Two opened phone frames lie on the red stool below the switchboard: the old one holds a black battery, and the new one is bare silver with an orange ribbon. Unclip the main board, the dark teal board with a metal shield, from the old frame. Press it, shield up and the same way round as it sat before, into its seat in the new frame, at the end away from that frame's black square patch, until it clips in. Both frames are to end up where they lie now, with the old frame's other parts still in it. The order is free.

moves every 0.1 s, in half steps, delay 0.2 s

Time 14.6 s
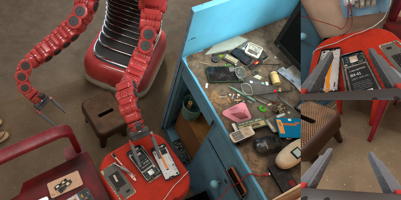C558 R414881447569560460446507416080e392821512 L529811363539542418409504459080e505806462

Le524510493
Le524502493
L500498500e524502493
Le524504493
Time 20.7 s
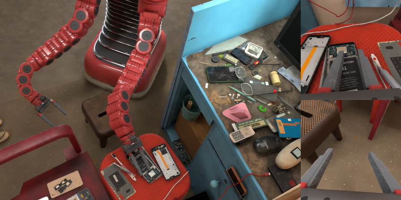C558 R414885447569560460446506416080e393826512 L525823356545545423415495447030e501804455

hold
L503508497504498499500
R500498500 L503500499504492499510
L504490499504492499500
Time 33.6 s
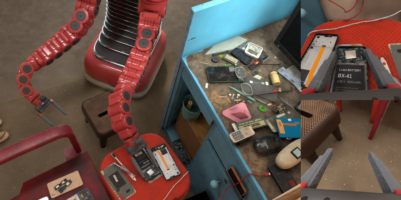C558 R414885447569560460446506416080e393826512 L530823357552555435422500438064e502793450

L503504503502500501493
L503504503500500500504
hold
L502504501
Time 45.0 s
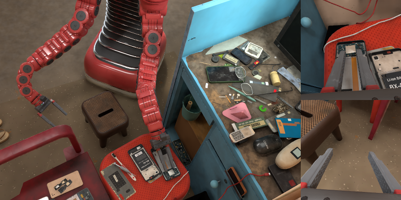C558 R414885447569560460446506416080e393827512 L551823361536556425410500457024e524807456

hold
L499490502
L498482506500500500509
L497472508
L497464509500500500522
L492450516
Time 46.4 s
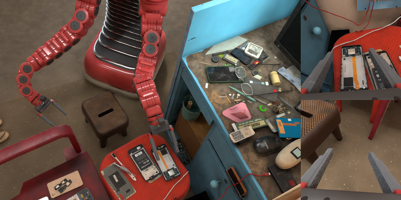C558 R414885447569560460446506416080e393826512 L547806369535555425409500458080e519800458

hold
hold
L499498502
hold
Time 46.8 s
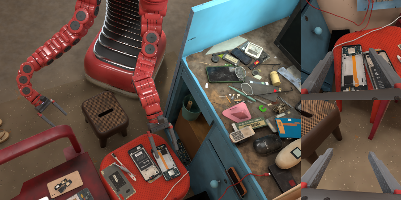C558 R414885447569560460446506416080e393827512 L546804370535556425410500457080e518799458

hold
hold
hold
hold
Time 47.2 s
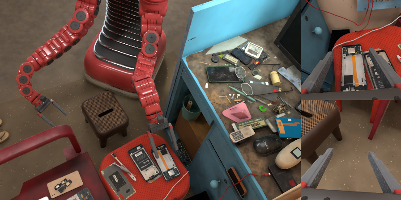C558 R414885447569560460446506416080e393827512 L546805371535556425410500457080e518799458

hold
hold
hold
hold
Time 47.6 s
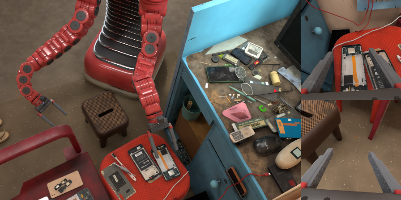C558 R414885447569560460446506416080e393827512 L546805371535556425410500457080e518799458

done
